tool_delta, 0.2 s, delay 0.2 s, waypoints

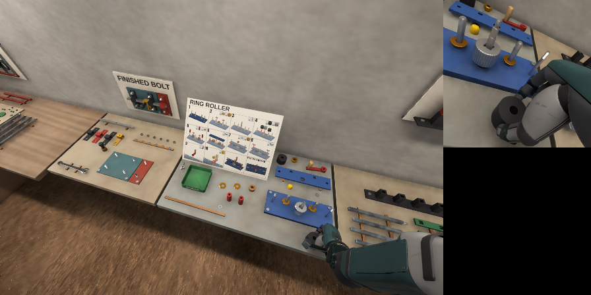R 330 736 208, -16 98 13, 64 0 77, 23, tips 15 20 124, 15 73 125, 7 44 70. Base. Head 66 49. Camera 773, 0 76 66, 100 0 0

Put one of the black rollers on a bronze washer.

R545489456502500490485t501514497i501486497m500500496 B500500500 E499500
